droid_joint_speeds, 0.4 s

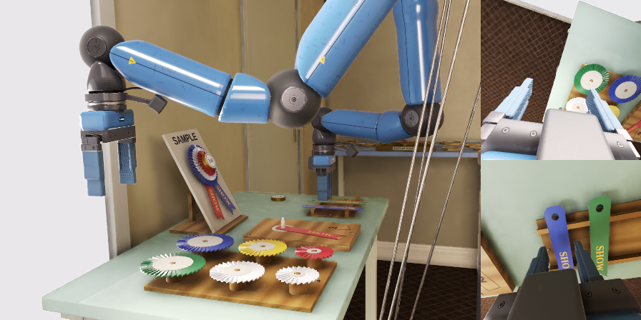R joints 37 -13 107 0 -94 -30, 297 -376 59, 0 0 -100, -11 -99 0, 46. L joints 14 29 85 0 -113 -14, 578 343 228, 0 0 -100, 0 -100 0, 94. Torso joints 845. Base. Camera 143 1074 375, 27 -95 -14, -96 -27 -4

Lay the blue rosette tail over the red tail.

[0.00, 0.01, -0.15, 0.00, 0.14, 0.00, 0.51, 0.00, 0.00, 0.00, 0.00, 0.00, 0.00, 0.00, 0.000, 0.000, 0.000, 0.000]
